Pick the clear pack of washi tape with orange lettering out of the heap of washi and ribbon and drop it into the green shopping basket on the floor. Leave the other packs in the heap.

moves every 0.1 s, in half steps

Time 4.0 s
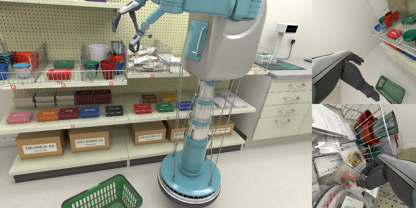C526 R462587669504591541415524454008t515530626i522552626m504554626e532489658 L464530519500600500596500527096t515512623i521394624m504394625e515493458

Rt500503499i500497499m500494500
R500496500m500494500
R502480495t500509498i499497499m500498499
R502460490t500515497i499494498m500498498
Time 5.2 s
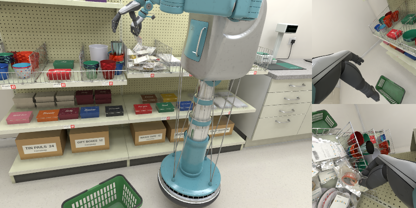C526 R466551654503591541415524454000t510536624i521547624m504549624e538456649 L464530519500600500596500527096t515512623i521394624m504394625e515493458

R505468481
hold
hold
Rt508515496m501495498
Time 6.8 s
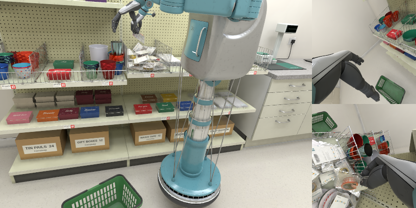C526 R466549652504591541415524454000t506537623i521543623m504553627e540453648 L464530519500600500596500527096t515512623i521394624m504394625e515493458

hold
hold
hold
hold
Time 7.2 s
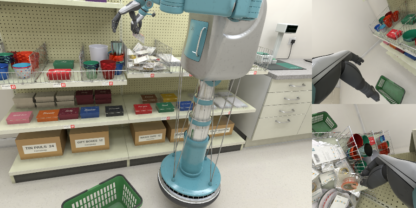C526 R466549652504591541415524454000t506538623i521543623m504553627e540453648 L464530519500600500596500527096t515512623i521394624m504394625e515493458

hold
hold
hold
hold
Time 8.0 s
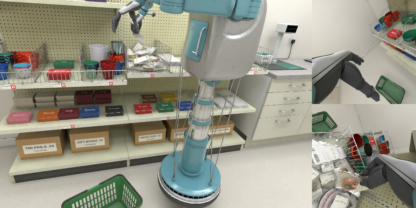C526 R466549652504591541415524454000t507537624i521543623m504553627e540453648 L464530519500600500596500527096t515512623i521394624m504394625e515493458

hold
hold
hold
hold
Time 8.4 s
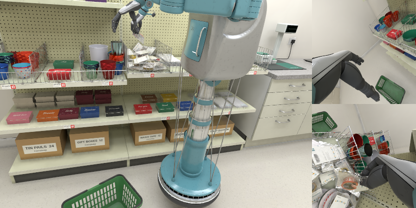C526 R466549652504591541415524454000t507537624i521543623m504553627e540453648 L464530519500600500596500527096t515512623i521394624m504394625e515493458

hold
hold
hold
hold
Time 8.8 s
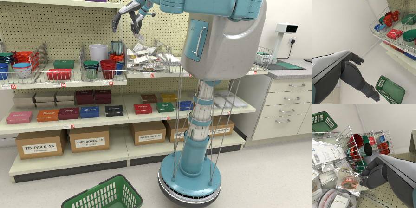C526 R466549652504591541415524454000t507537624i521543623m504552627e540453648 L464530519500600500596500527096t515512623i521394624m504394625e515493458

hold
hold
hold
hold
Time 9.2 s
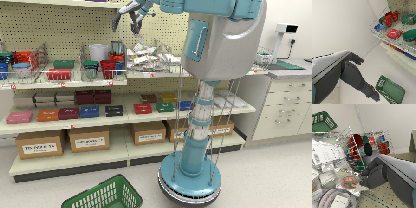C526 R466549652504591541415524454000t507537624i521544623m504552627e540453648 L464530519500600500596500527096t515512623i521394624m504394625e515493458

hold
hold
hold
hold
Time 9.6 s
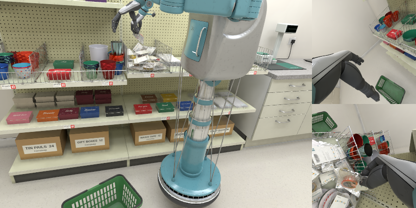C526 R466549652504591541415524454000t507537624i521544623m504552627e540453648 L464530519500600500596500527096t515512623i521394624m504394625e515493458

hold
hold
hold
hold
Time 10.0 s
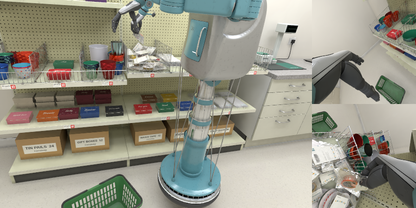C526 R466549652504591541415524454000t508537624i521544623m504552626e540453648 L464530519500600500596500527096t515512623i521394624m504394625e515493458

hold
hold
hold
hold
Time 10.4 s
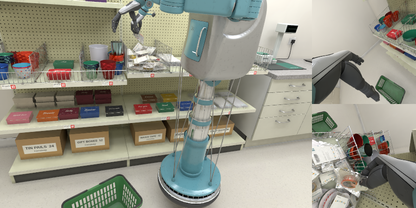C526 R466549652504591541415524454000t508536624i521544623m504551626e540453648 L464530519500600500596500527096t515512623i521394624m504394625e515493458

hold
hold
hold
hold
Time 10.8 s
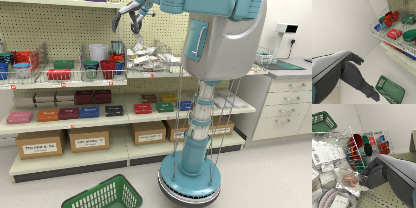C526 R466549652504591541415524454000t508536624i521544624m504551626e540453648 L464530519500600500596500527096t515512623i521394624m504394625e515493458

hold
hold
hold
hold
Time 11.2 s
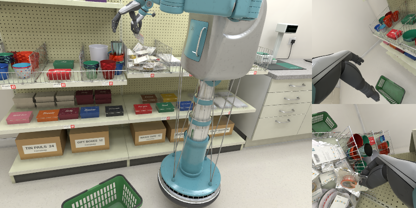C526 R466549652504591541415524454000t509536624i521545624m504551626e540453648 L464530519500600500596500527096t515512623i521394624m504394625e515493458

R504490483493496503500 L503500488
R507478466485490504500 L507500475
R510468448476484506500 L512500462
R513464438471482508500 L514500452
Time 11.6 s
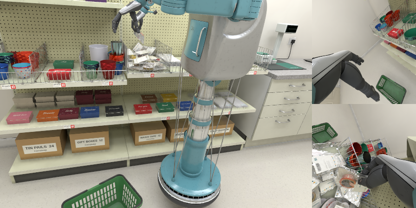C526 R468544644498596529418515445000t512536625i522546624m504550626e547457652 L466530514500600500596500527096t515512623i521394624m504394625e516493454

R510462433468480507500 L515500439
R508464431466480508500 L518500431
R503466431466480508500 L521500426
R501470432468480507500 L521500426e530500433
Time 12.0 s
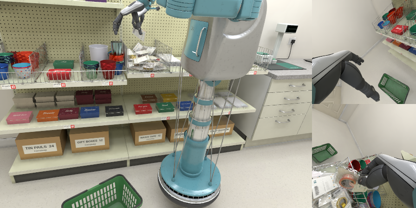C526 R469537629489599505427496432000t513537624i522547625m504550626e556466657 L470530499500600500596500527096t515512623i521394624m504394625e520495441

R496476434468480507500 L521500426e534498433
R491480432471482508500 L519500427
R481482421478488505500 L519500429
R471484408489494500500 L521502428
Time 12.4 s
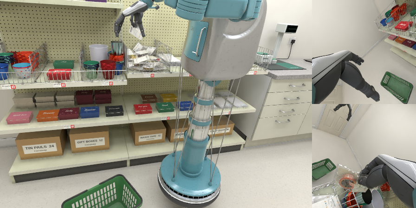C526 R466532613485598487435480427000t513537624i522547625m504551626e554475660 L474530484500600500596500527096t515512623i521394624m504394625e528495427

R461490399e430508495 L521500426
R455496400501498497500e419522493 L519500427
R456502412e421546494 L516500436
R458506427502500499500 L514500446
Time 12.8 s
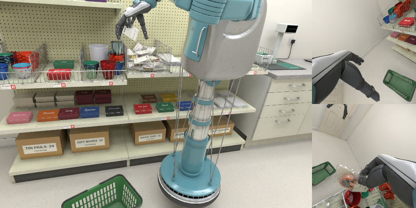C526 R458532594488598487436482426000t512538624i522547625m504551627e538480659 L478530470500600500596500526096t515512623i521394624m504394625e538496416

R461506434 L514500451
R457508429500502500500e414670461 L515500448
R454510417499502498500 L515500444
R456512401502500499500 L514500446
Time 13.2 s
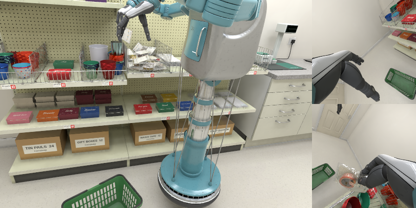C526 R449534578489599487435483426000t513537624i522548625m504550626e521510651 L481530459500600500596500527096t515512623i521394624m504394625e547497409

R461518395504500498500 L514500451
R469520392 L512500462
R475522391 L508500473
R480526393 L504500485
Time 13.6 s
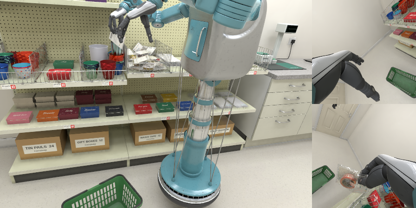C526 R442538556490599489435485426000t513537624i522548625m504551626e505522633 L483530452500600500596500526096t515512623i521394624m504394625e554497405

R487528393
R491528393
R495528391 L500500500
R497530392
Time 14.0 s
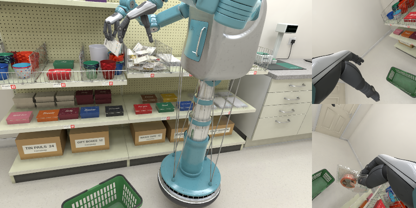C526 R441544533490599489435485426000t513537624i522548625m504551626e496528616 L483530452500600500596500527096t515512623i521394624m504394625e554497404

R497530392500500500500
R496530393
R495528391
R497530392
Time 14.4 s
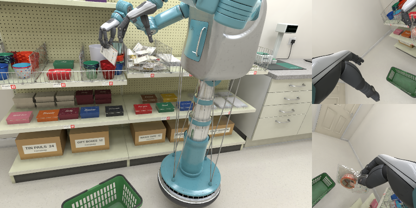C526 R440551511490599489434486426000t514537624i522548625m504550626e492531597 L483530452500600500596500527096t515512623i521394624m504394625e554497404

R497530392
R496530393
R495530391
R495530391500500500500
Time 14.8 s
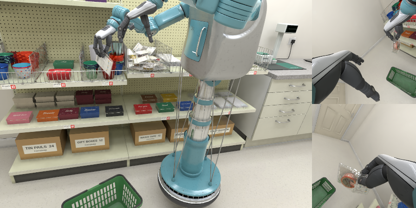C526 R439557489491599489434486426000t514537624i522548625m504550626e492530577 L483530452500600500596500527096t515512623i521394624m504394625e554497404

R496530393
R496528399e509458405
R497526406e509440409 Le501494497
R493522423e517440417
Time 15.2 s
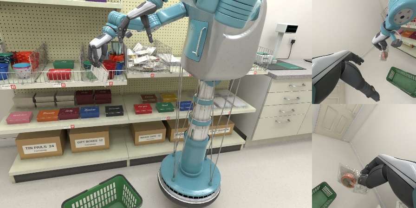C526 R439563468491599490435487426000t514537625i522548625m504551626e494522556 L483530452500600500596500527096t515512623i521394624m504394625e554497404

R495516441e524452424
R497508467
R497502488
hold
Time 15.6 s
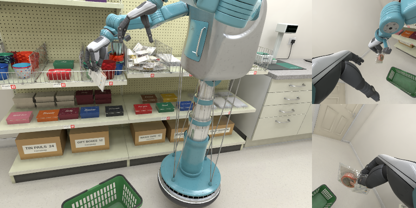C526 R438564462491599490434486426000t514537625i522548625m504550626e498515545 L483530452500600500596500527096t515512623i521394624m504394625e554497404

hold
hold
R500502500 L500502500
R500508500e500510500 L500508500e498516501
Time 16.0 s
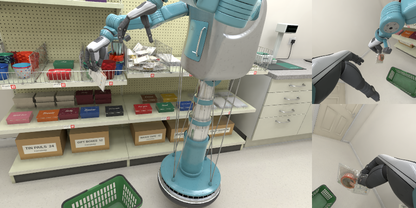C526 R438564462490599489434486426000t514537625i522548625m504549626e498515545 L483530452500600500596500527096t515512623i521394624m504394625e554497404

R498518501e500526500 L498518501e494536502
R500530500e498542501 L498530501e492550501
R500540500e498552501 L499540498e492558501
R500548500e498554501 L499546498e494562501
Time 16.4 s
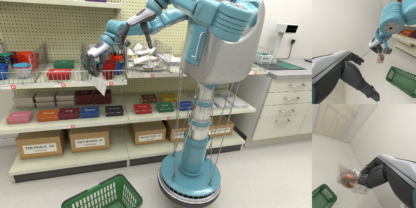C526 R438571462491599489434486426000t513537624i522548625m504550626e498523546 L483537452500600500596500527096t515512623i521394624m504394625e553506404

R500550500e497554499 L500550500e494562501
R500546500e496552502 L500546500e494556501
R500542500e496550502 L500542500e494550501
R498538501e496548502 L500538500e493546499
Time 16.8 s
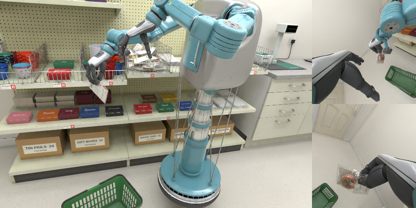C526 R438581462491599489434486426000t513537624i522548625m504550626e497534546 L482546452500600500596500527096t515512623i521394624m504394625e552518404

R500536500e494548502 L500536500e493546499
R500538500e493548503 L500536500e491546499
R500538500e493548503 L498538501e491546499
R500538500e494550502 L500540500e491546499
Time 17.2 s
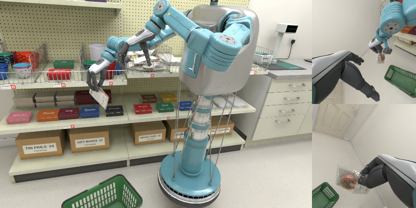C526 R438589462491599489434486426000t513537624i522548625m504550626e496544547 L482554452500600500596500527096t515512623i521394624m504394625e551527404

R500538500e494550501 L500538500e493548499
R500536500e492548501 L500536500e491544499
R502536499e492548501 L500536500e491544499
R500538500501500497500e494550501 L500538500e491546499
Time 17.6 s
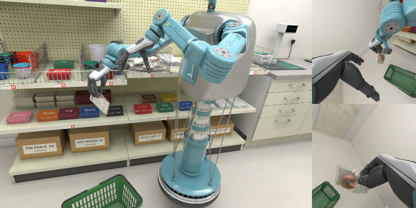C526 R438597462491599489434486426000t513538624i522548625m504550626e495554547 L482562452500600500596500527096t515512623i521394624m504394625e550537404

R500542500e494556501 L500542500501500497500e490552498
R500544500e493560503 L500544500e488554498
R500544500e492560506 L500544500500500500500e490554498
R500542500e493560503 L500544500e490554498
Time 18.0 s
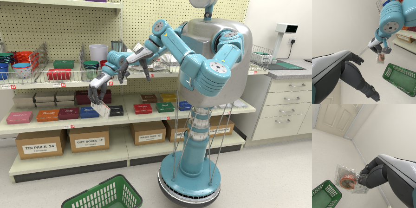C526 R438606462492599490434487426000t513538624i522548625m504551626e493566548 L482571452500600500596499527096t515512623i521394624m504394625e548548404

R500544500e493560503 L500544500e488556498
R500544500e493560503 L500544500e488556498
R500544500e494562502 L500544500e488556498
R500542500e496562500 L500542500e487556499
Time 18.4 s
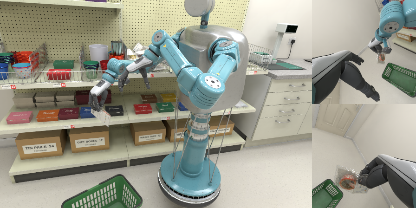C526 R438615462492599490434487426000t512538624i522548625m504551626e492578548 L482580452500600500596500527096t515512623i521394624m504394625e546560403

R500542500e496562500 L500542500e487558499
R499536498499500503500e494560501 L500536500e483554501
R502526499e494552501 L503526501e483548501
R500512500e498534496 L503514501e486534504
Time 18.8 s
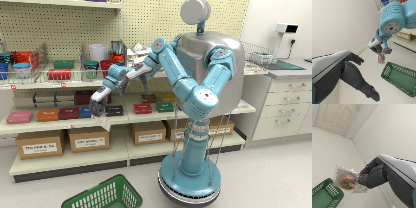C526 R438621462491599489434486426000t512538624i522548625m504551627e491591548 L483587452500600500596500527096t515512623i521394624m504394625e542571403

Re502516495 Le493518503
hold
hold
hold
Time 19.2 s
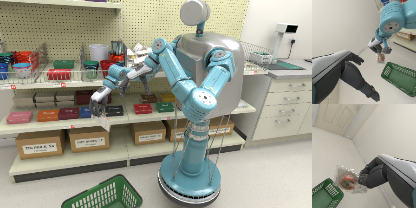C526 R438621462490599489434486426000t512538624i522548625m504551627e491593548 L483587452500600500596500527096t515512623i521394624m504394625e541573404

hold
hold
R500504500 L500504500
R500512500e501514497 L498512501e496516502
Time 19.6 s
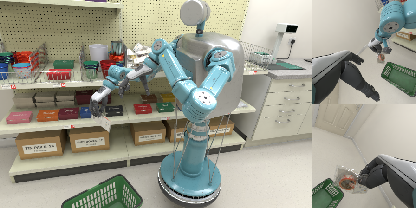C526 R438622462490599489434486426000t512538624i522548625m504551627e491593548 L483587452500600500596500527096t515512623i521394624m504394625e541573404

R500524500e502530495 L497522499e493532503
R500536500e500544496 L497534499e488546503
R498542501e498552496 L498542501e487552501
R500550500e497558497 L500550500e488556498
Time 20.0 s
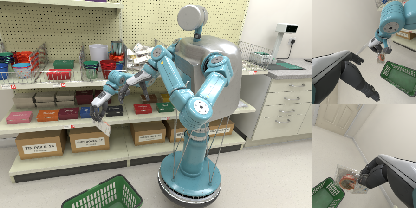C526 R438630462491599489434486426000t512538624i522548625m504551626e491601547 L482595452500600500596499527096t515512623i521394624m504394625e540581404

R500554500501500497500e497560497 L499552498e488558498
R500552500e496560495 L499550498e486556497
R499548498e495560498 L500550500e484556498
R499546498e495560498 L500546500e482554499
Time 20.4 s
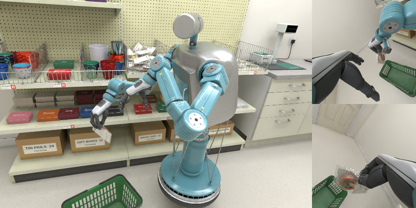C526 R438640462492599490434487426000t512538624i522548625m504551626e490614547 L482606452500600500596500527096t515512623i521394624m504394625e537593403

R500546500e495560498 L498546501e483550496
R500546500e495560498 L498544501e484544494
R500546500e495560498 L500546500499500498500e485540491
R500542500e493558499 L500544500e485538491
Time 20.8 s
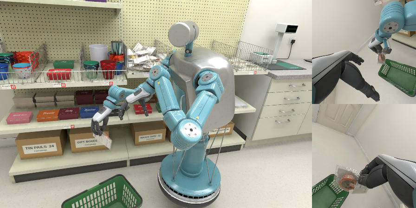C526 R438650462492599490434487426000t512538624i522548625m504551626e489626546 L482615452501600500596499527096t515512623i521394624m504394625e534603402

R500544500e493558499 L497548499501500497500e487540490
R500542500e493556499 L495552498e488546492
R500544500e494558496 L490560498502500495500e487552495
R500544500e494558496 L488564497501500493500e485554496
